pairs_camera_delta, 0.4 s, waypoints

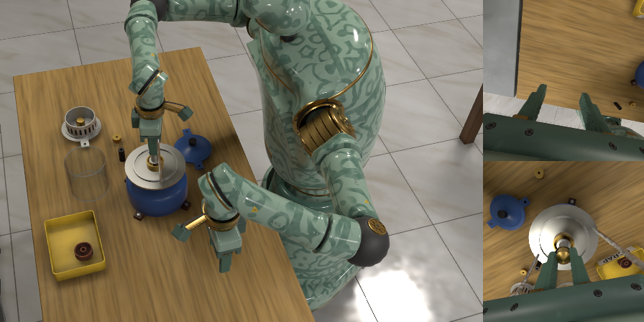R -214 -36 1576, -4 65 75, 3 76 -65, 21. L -43 184 1287, -5 65 76, -31 -73 61, 55. Base. Camera 1361, 5 -66 -75

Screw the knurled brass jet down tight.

R: position x=+0 y=+0 z=-1 rotation rx=+0.0 ry=+0.6 rz=+0.6 grip=+13 | L: position x=+0 y=+0 z=+0 rotation rx=-0.2 ry=+0.4 rz=+0.4 | base forward=+0 left=+0 turn_left=+0.0
